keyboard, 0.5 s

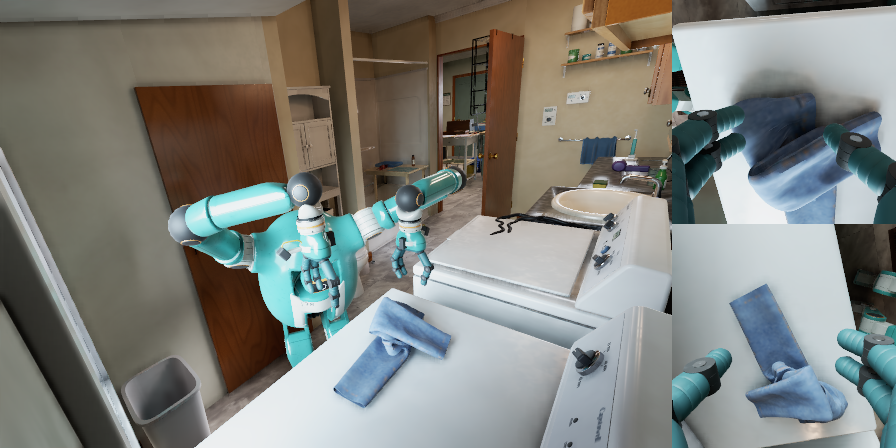R -69 371 596, 5 100 -7, -50 9 86, 78, tips 0 -48 145, 12 47 147, -12 47 147. L 170 465 789, 1 100 1, 64 0 -77, 59, tips 0 39 145, 12 -37 146, -12 -37 146. Base. Camera 598, -4 34 94, 99 11 0

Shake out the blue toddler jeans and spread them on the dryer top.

R> d4 r2 w1 q6 L> d1 f8 s5 q6
